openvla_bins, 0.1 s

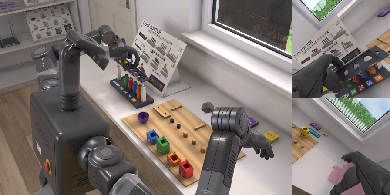R 289 180 1004, 3 84 55, 85 -31 43, 96, tips 15 -12 123, 21 106 124, 4 106 125, -13 107 122, -28 104 102. L -81 -157 1741, 3 84 55, -85 31 -42, 40, tips 15 -19 124, 24 -73 125, 6 -73 125, -11 -43 56, -22 -42 51. Base. Camera 985, -3 -83 -55

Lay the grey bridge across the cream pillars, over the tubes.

128 128 128 128 128 128 255 128 128 128 128 128 128 128 128 128 128 128 128 128 128 128 127 131 131 128 128 128 67 128 128 128 128 128 128 128 128 128 128 128 128 128 128 128 128 128 128
